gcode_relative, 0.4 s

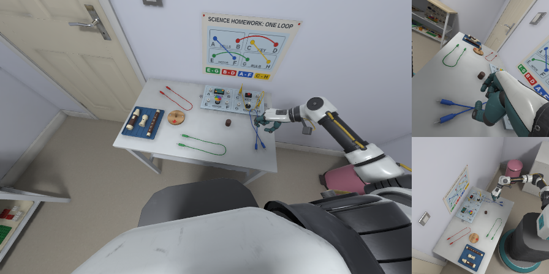R 403 -342 71, -1 26 -97, 55 81 21, 13, tips 17 27 106, 18 67 108, 6 44 74, -10 41 66, -21 39 60. Base. Head -9 57. Camera 102 -17 637, 46 -8 -88, -16 -99 1

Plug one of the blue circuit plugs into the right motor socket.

G91 G1 X-51.8 Y21.2 Z-27.9 A3.5 B20.0 C-3.8 S13.6
